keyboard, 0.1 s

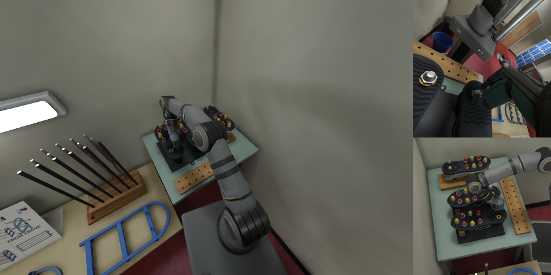R -146 554 435, 0 100 1, 16 1 -99, 5, tips 13 26 104, 13 51 105, 5 37 61. Base. Camera 1490, 0 75 66, 100 0 0

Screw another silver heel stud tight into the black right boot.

> e10 x5 thumb 2 7 -5 index 2 -7 -6 middle 0 0 -2
